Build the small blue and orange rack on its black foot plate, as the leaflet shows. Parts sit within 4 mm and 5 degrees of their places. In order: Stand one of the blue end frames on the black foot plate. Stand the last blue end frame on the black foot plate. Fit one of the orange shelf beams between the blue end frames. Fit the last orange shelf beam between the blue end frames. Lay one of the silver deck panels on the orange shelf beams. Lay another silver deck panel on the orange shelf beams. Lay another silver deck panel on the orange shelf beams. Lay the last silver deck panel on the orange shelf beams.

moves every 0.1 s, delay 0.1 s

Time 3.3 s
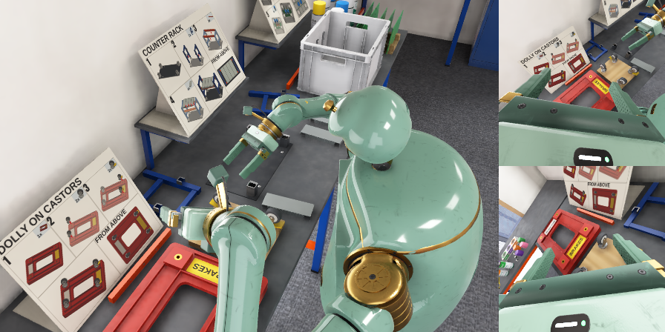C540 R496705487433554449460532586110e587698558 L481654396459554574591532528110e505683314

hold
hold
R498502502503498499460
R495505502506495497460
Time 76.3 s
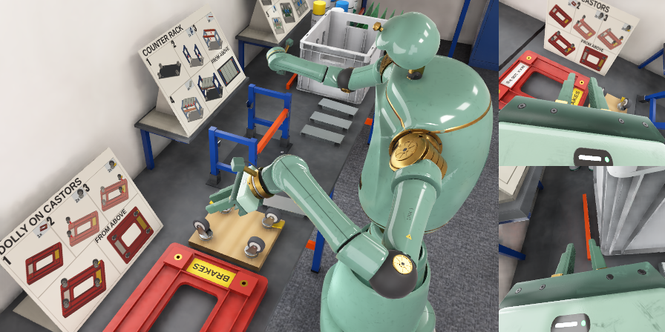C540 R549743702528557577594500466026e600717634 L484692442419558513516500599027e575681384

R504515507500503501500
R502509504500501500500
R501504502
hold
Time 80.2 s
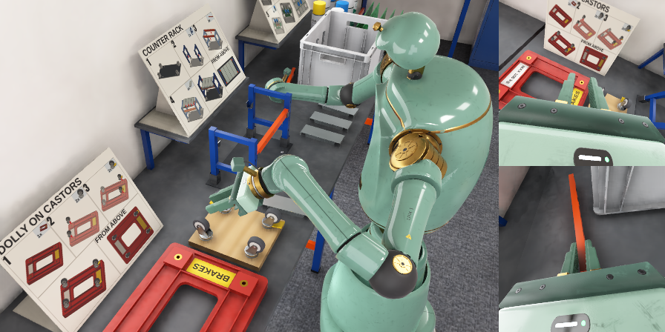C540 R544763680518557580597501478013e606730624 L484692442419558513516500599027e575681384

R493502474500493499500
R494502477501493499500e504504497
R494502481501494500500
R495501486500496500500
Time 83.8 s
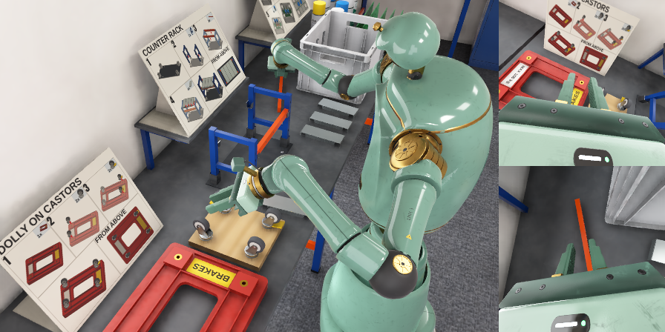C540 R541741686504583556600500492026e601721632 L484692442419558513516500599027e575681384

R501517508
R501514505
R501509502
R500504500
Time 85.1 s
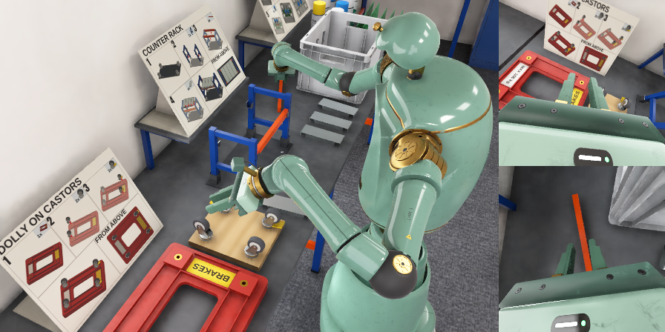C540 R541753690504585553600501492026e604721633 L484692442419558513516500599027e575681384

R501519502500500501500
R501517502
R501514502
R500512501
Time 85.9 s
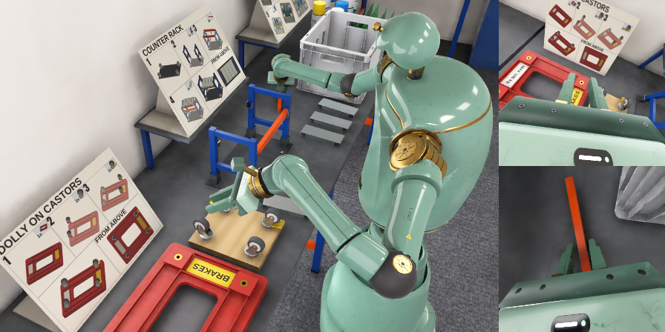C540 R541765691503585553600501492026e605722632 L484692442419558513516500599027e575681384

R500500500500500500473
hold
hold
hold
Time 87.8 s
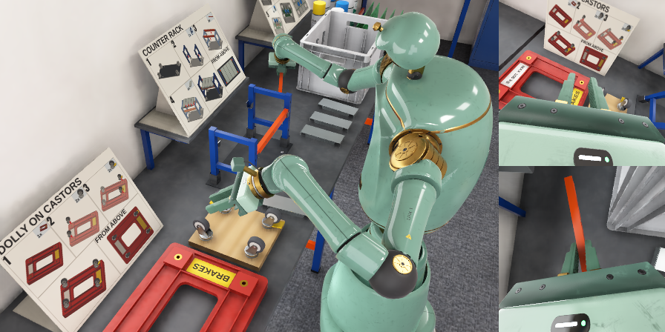C540 R541742691503585553600501492013e602718634 L484692442419558513516500599027e575681384

hold
B500503500
B499511500
B498523499
R500496497 B497534498
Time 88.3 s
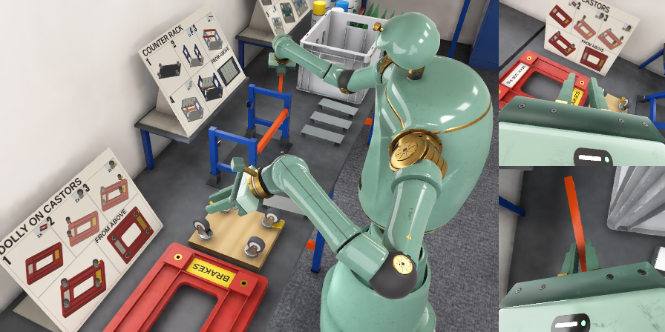C540 R541743689503585553600501492013e602718629 L483692440419558513516500599027e575681380

B496543498
B495549498
B495552498
B496551498
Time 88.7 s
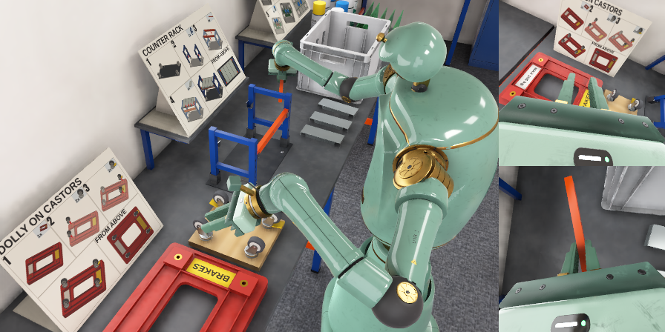C540 R541742670503585553600501491013e601718610 L482692422419558514517500599027e573681361

B496547498
B496541498
B497531499
R501500501 B499519499
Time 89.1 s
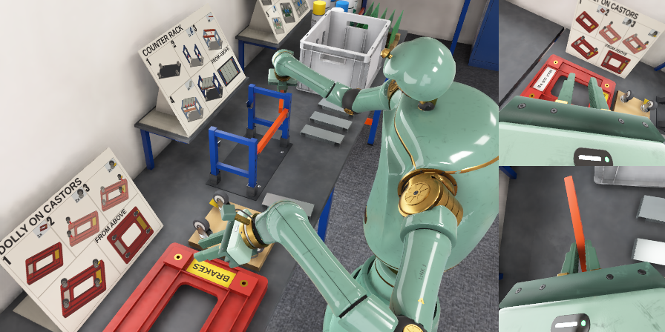C540 R540742652504584553600501491013e601718594 L480693404420558514517500598027e571681344

hold
hold
hold
hold
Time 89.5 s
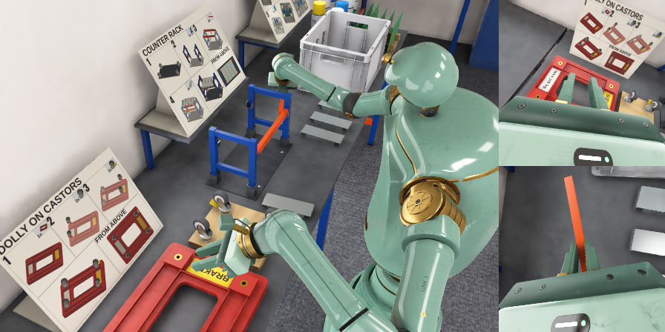C540 R540743650504585553600501491013e600718592 L479692402420558514517500598027e570681342

hold
hold
hold
hold
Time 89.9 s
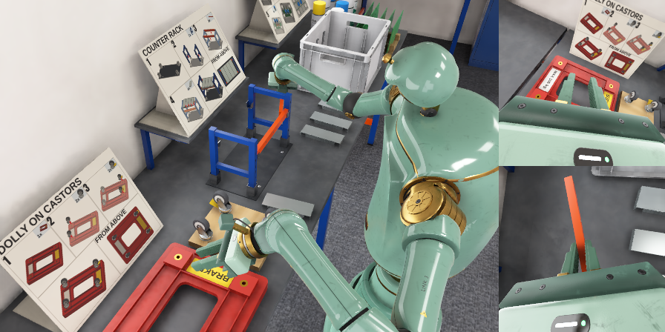C540 R540742649504585553600501491013e600718592 L479692401420558514517500598027e570681342

hold
R500490500
R501481500
R501471499
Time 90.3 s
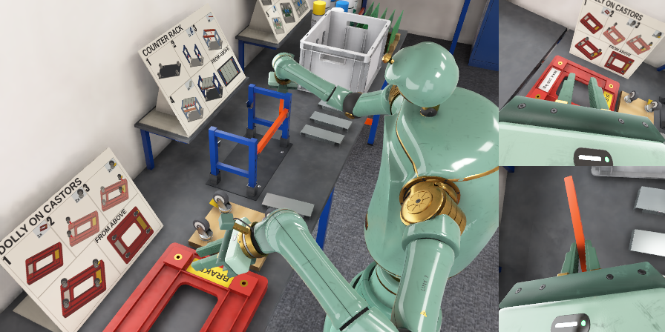C540 R540740650504585553600501491013e600718592 L479692401420558514517500598027e570681342

R500465499
R500458499
R500452499
R499443499
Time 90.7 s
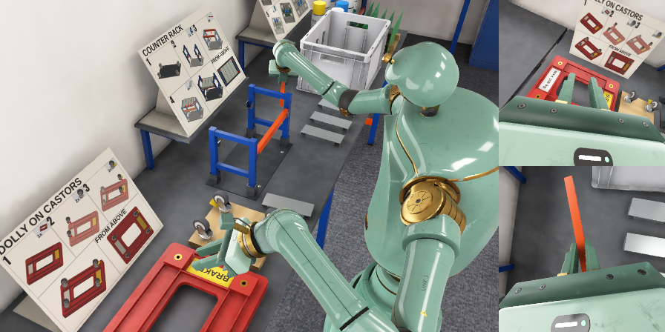C540 R540725649504585553600501491013e593714592 L479692401420558514517500598027e570681342

R498437497500501500500
R496435493499502500500
R493435487499503500500
R485441476498503500500
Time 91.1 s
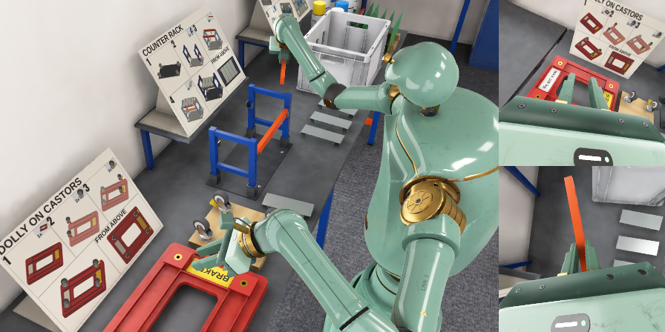C540 R539700648504586552599502489013e571702583 L479692402420558514517500598027e570681342

R479448465498505500500
R473459455497506500500
R468470449496506500500e464460448
R465480445496506501500e471465445
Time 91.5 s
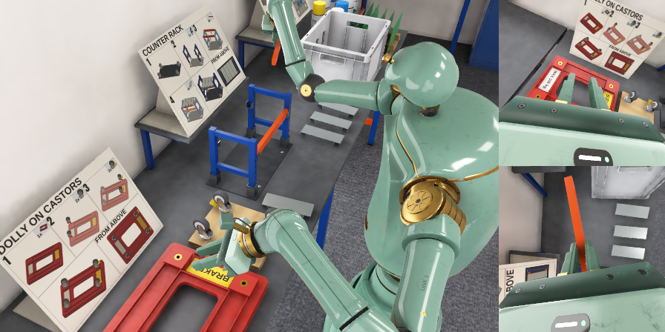C540 R530681633507588547598502482013e552684565 L479692401420558514517500598027e570681342

R463487443496507501500e478467445
R463493442496507501500e485470448
R463497442495506501500e491471452
R464503443495506501500e495475460
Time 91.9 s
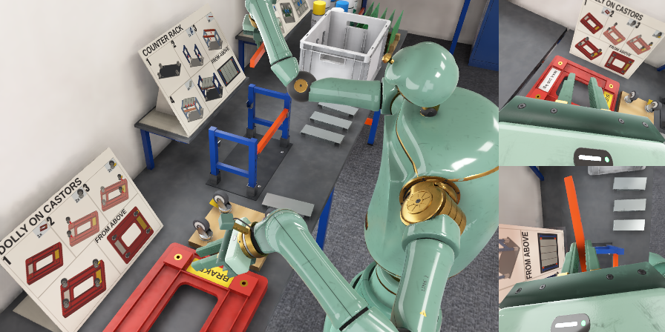C540 R514677610510591541596502472013e545671543 L479692401420558514517500598027e570681342

R465508444496506501500
R466516448496506501500
R470524453495506501500
R477533465496505501500
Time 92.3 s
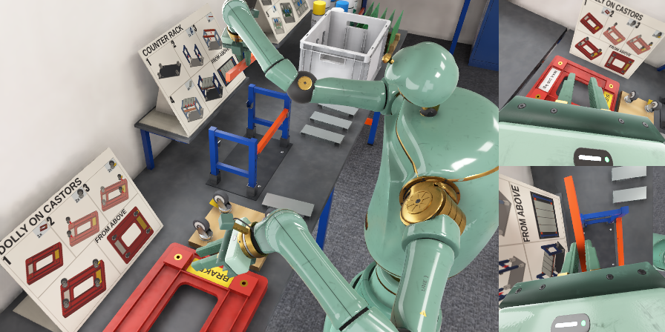C540 R499682587513593535593501463013e544666532 L479692401420558514517500598027e570681342

R486540478497504501500
R494543491
R499540499498501501500
R501535503
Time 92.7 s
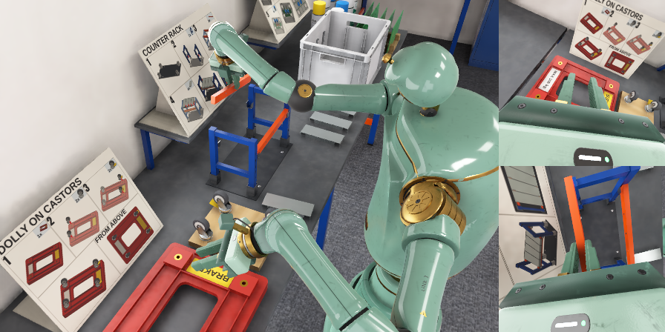C540 R494698579514594531591500459013e544676529 L479693401420558514517500598027e570681342

R502529504
R502522503
R502516502
R501509501
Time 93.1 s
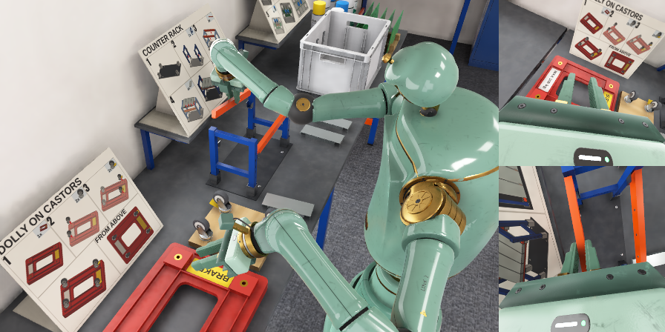C540 R494710580513595530591500459013e545683529 L479692401420558514517500598027e570681342

R501504501
hold
R501499500
hold
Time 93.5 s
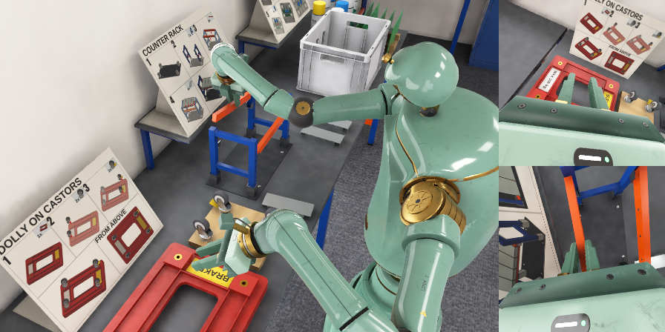C540 R495712581513595530591500459013e545684529 L479692401420558514517500598027e570681342

hold
R500500495500500501500
R499501492499501502500
R501502496
R503504503500500501500
R504505508
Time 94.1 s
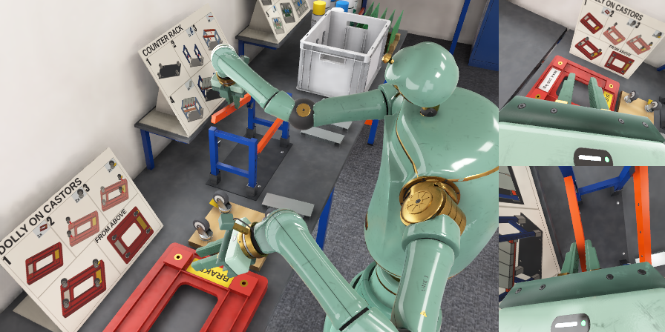C540 R495713579512595529591501458013e546686527 L479693401420558514517500598027e570681342

R504505508
R503505505501500499500
R502506502502500499500
R501506500502500499500
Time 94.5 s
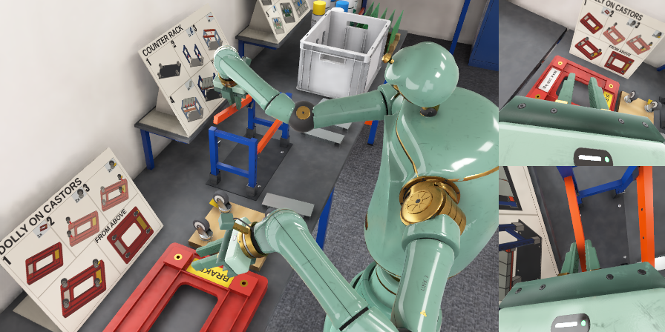C540 R496716582512595530591502458013e546688528 L479692401420558514517500598027e570681342

R500506500502500499500
R500508500503500499500
R501511500505500498500
R500512499506500498500
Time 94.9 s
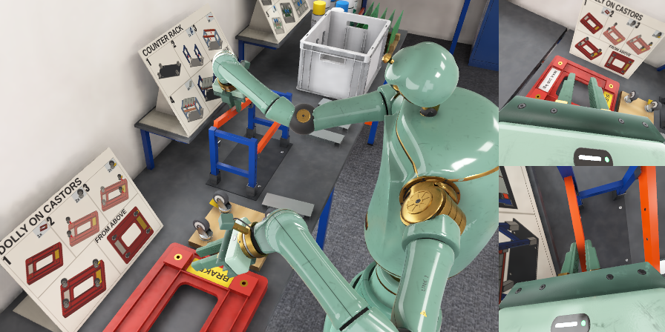C540 R496719582514593534591502458013e547692528 L479692401420558514517500598027e570681342

R500511499506500497500
R500511499506500497500
R500511499505500498500
R501509499505500498500
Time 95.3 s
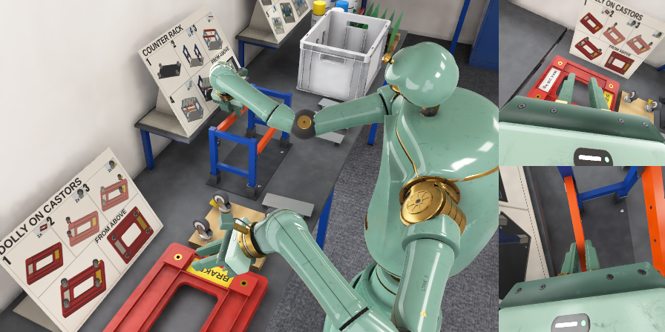C540 R496724581518589542591501458013e548695527 L479692401420558514517500598027e570681342

R501506500504500499500
R500505500502500499500
R500504500501500499500
R500503500
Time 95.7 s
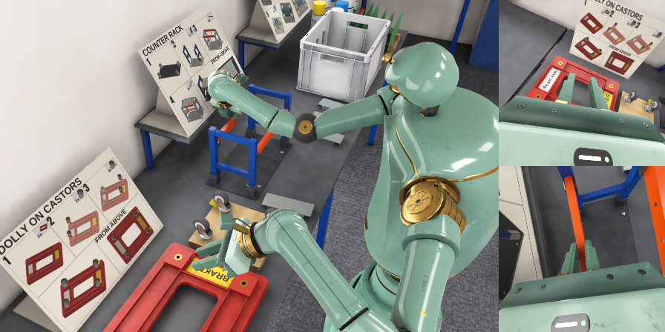C540 R495727581520586547591502458013e549697527 L479692401420558514517500598027e570681342

R500502500500500500500
hold
hold
R501501500499500501515
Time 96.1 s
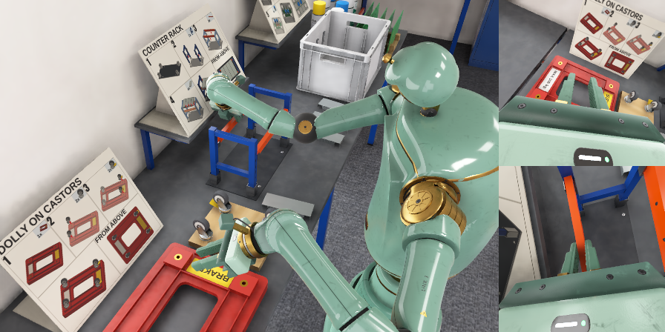C540 R495727581521585548591501458013e549697527 L479692401420558514517500598027e570681342

R501501500499500501513
hold
hold
R500498500
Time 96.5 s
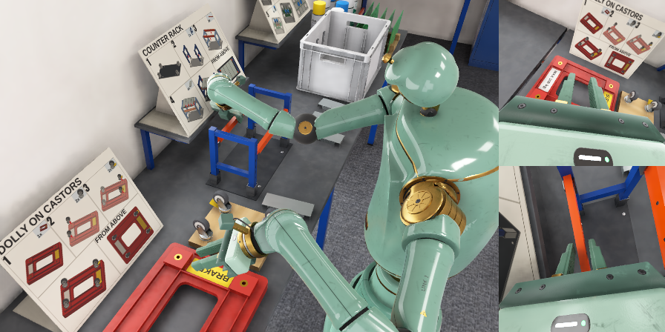C540 R496728581520586548591502458026e549698527 L479692401420558514517500598027e570681342

R500490500
R501481500
R501472500500499500500
R502467501
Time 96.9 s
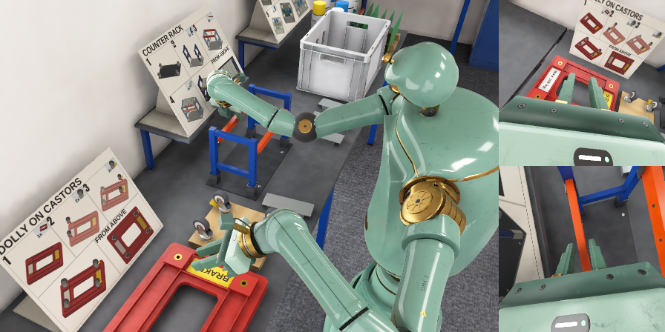C540 R496723581520586548591502458026e548694527 L479692401420558514517500598027e570681342

R504463505501496500500
R508463512502493501500
R517469524503489501500e503512506
R525478534504486501500
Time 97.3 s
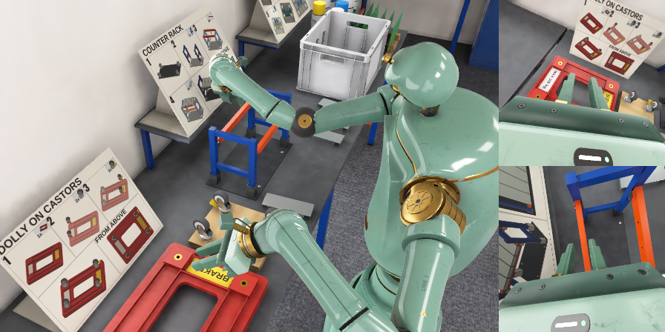C540 R498708584515585550594504465026e547693527 L479692401420558514517500598027e570681342

R530486542504483502500
R532489544504482502500
R532490543504483502500
R529491539504484501500
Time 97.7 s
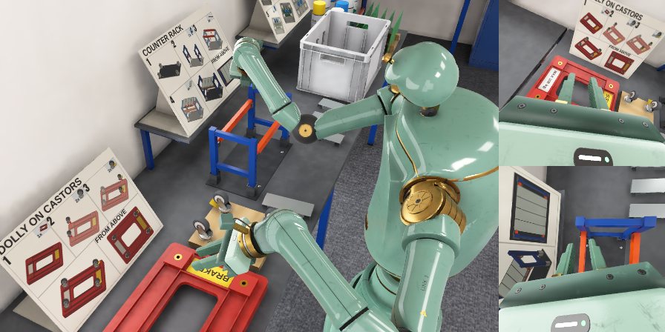C540 R510702601500582557599508489026e552705535 L479692401420558514517500598027e570681342

R526492535504486501500
R523493531504488501500
R519494526503489501500
R516495521502491501500
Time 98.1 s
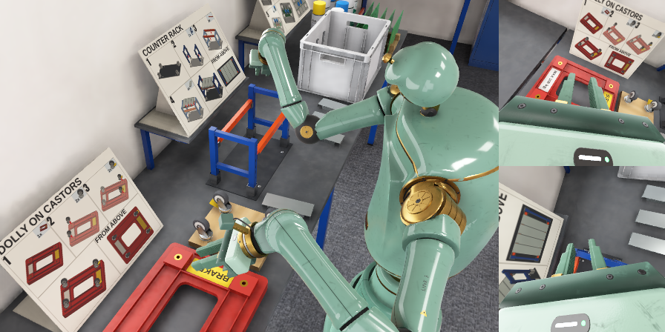C540 R520699615487579560599510509026e555710545 L479692401420558514517500598027e570681342

R511496515502493501500
R507497509502494501500
R503499504
hold
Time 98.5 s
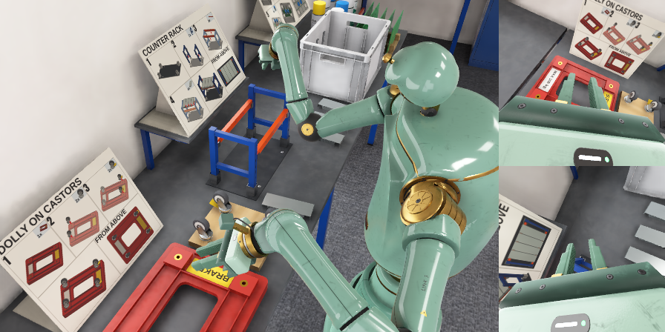C540 R524698621479577560597510520026e557712549 L479692401420558514517500598027e570681342

hold
hold
B497499497
B487495488
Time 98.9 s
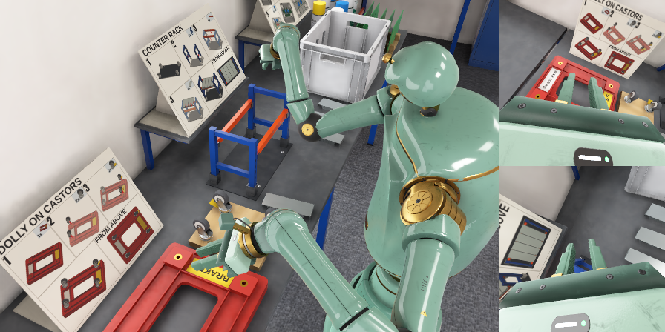C540 R525698621480577561598510520026e558712549 L479693402420558514518500598027e570681343

B473490477
B460485465
B451481457
B446480452
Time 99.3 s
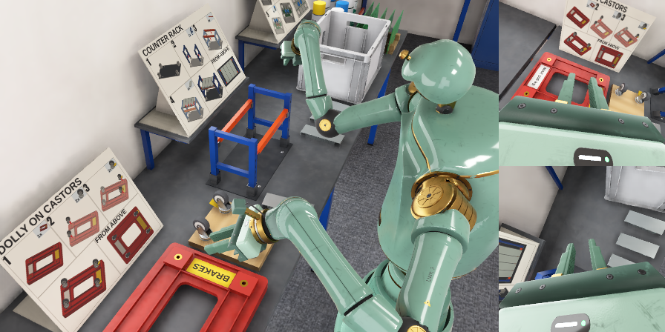C540 R555698633485577562599510510026e581712558 L490692419421558522527500596027e575681351

B445480452
B448481455
B456483462
B468488472
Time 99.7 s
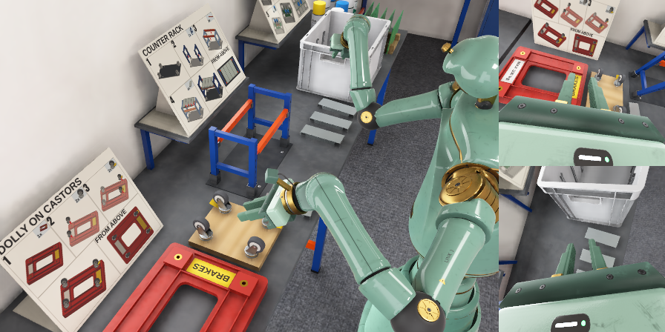C540 R599698645493577563599511498026e615712567 L507692440424558531539500592027e582681363

B483493484
hold
hold
hold
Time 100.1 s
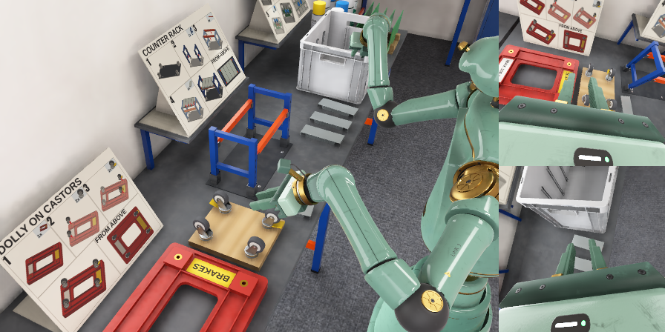C540 R608698646495577564599510495026e622712568 L510693445426558534541500591027e584681365

hold
R502499500
hold
hold
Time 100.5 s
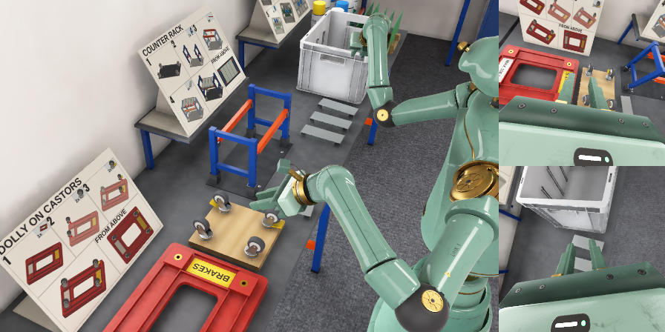C540 R608698646495577564599510495026e622712568 L510692445426558534541500591027e584681365

hold
R500500498500499500540
R497502491501496500540
R492505481502492501534
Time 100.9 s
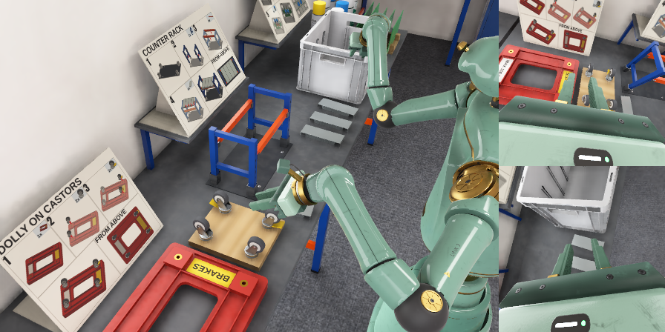C540 R607698645494577564599510497065e622713567 L510692445426558534541500591027e584681365

R488509469503489501500
R486512461503487501500
R483514453503487500500
R480516446503486500500
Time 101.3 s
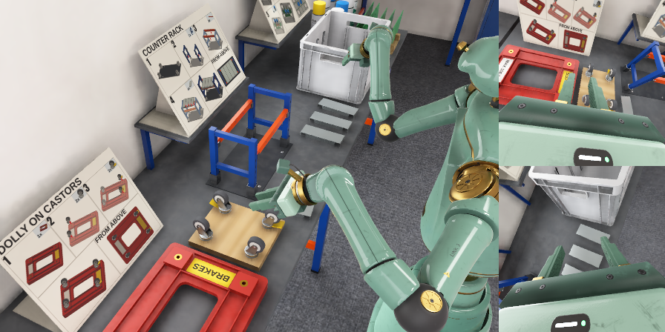C540 R601703630481573565598511515068e623721555 L510692445426558534541500591027e584681365

R478518441503485501500
R478519438503484501500
R478520437503484501500e529528466
R478520437503485501500e536529481
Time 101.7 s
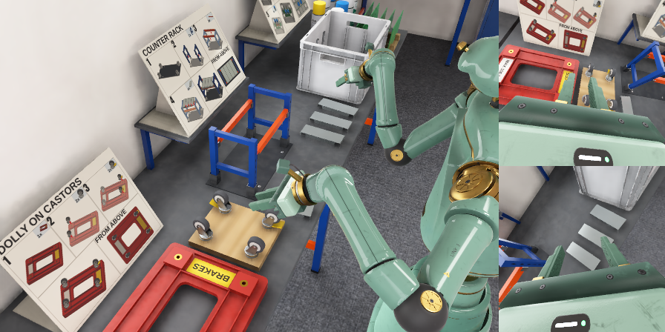C540 R592710605466570564592511537068e632732537 L510692445426558534541500591027e584681365

R478521436503485500500e539527491
R477521436503484500500e536522496
R477521435503484500500e532517497
R478521436503485501500e526513496
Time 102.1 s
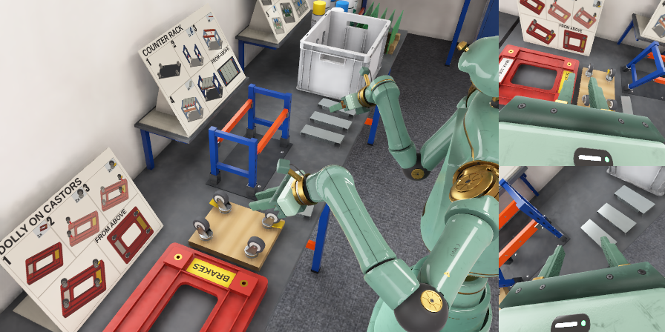C540 R583718578453566559582509556068e647742535 L510692445426558534541500591027e584681365

R478521436502485501500e521509495
R478521435502484501500
R478520435503484501500
R478520435503485501500
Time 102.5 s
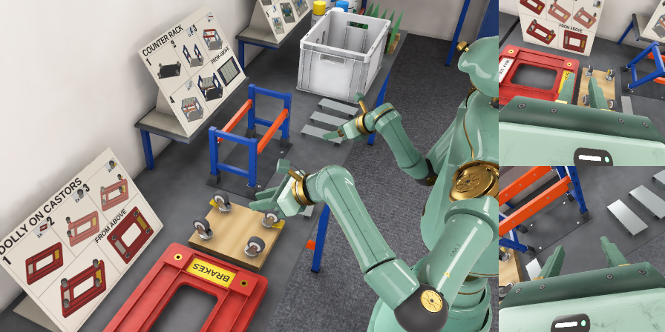C540 R573726552440562550569507572068e654745533 L510692445426558534541500591027e584681365

R478521436503485500500
R479520438503485500500
R480520443503485501500
R482519448503486501500
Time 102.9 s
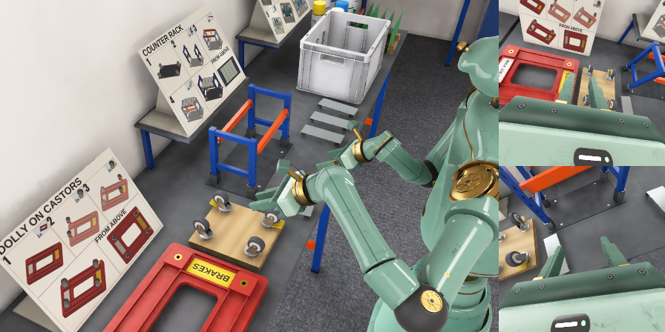C540 R564734526431560540552504585068e653745532 L510692445426558534541500591027e584681365

R483519456503487501500
R484519462502488501500
R485521473502490500500
R487522484501492500500
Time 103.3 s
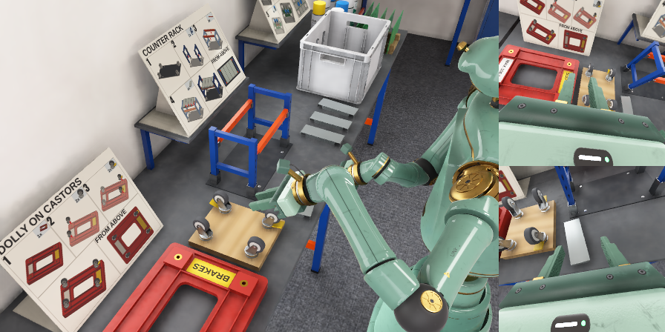C540 R558742510424558531538501592068e650743533 L510692445426558534541500591027e584681365

R489520494501494500500
R493516500
R496509502
R498504501
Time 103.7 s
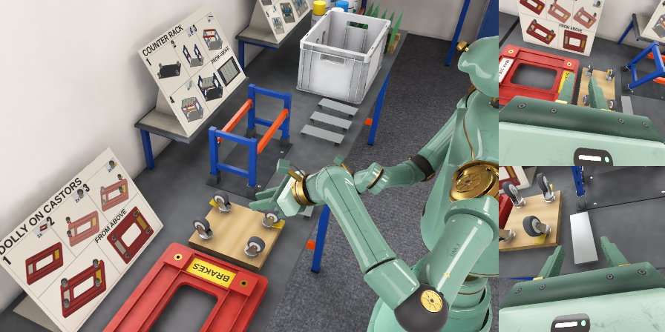C540 R554749509423558527533500594068e648743537 L510692445426558534541500591027e584681365

hold
hold
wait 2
R496508501500500501500
R492516502499500501500
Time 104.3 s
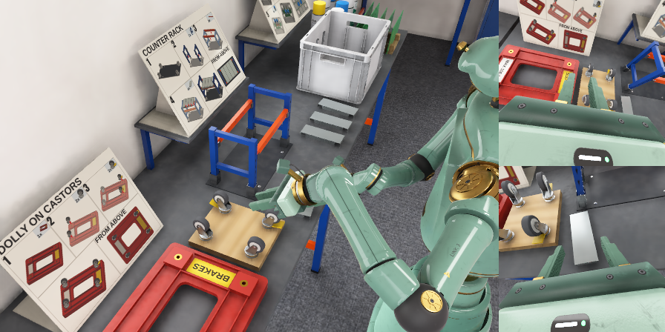C540 R554749509423558527533500594068e648743538 L510692445426558534541500591027e584681365

R491520503499500501500
R491519503499500501500
R492517503
R493515502
